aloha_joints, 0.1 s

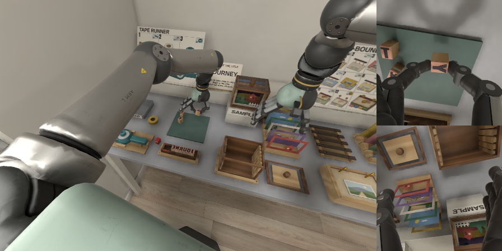R joints 121 20 -108 91 -84 29 67, 550 -104 258, 0 0 -100, 0 100 0, 126, tips 0 -75 145, 23 74 147, 0 74 147, -23 74 147. L joints 100 8 -135 45 -68 34 -129, 697 229 67, -2 8 -100, 21 -97 -8, 18, tips 0 19 144, 23 -96 134, 0 -16 146, -23 -93 137. Torso joints 691. Base. Camera 129 32 616, 61 27 -75, 41 -91 0
[1.748, 0.144, -2.355, 0.785, -1.185, 0.598, -2.249, 0.14, 0.000, 0.019, 0.144, 0.023, -0.096, 0.134, 0.000, -0.016, 0.146, -0.023, -0.093, 0.137, 2.120, 0.358, -1.885, 1.580, -1.462, 0.507, 1.169, 1.00, 0.000, -0.075, 0.145, 0.023, 0.074, 0.147, 0.000, 0.074, 0.147, -0.023, 0.074, 0.147, 0.691, 0.000, 0.000, 0.000]

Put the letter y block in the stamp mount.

[1.795, 0.257, -2.216, 0.959, -1.273, 0.471, -2.104, 0.03, 0.000, 0.000, 0.136, 0.023, -0.090, 0.140, 0.000, 0.012, 0.132, -0.023, -0.090, 0.139, 2.120, 0.357, -1.884, 1.580, -1.462, 0.507, 1.170, 1.00, 0.000, -0.075, 0.145, 0.023, 0.074, 0.147, 0.000, 0.074, 0.147, -0.023, 0.074, 0.147, 0.691, 0.000, 0.000, 0.000]
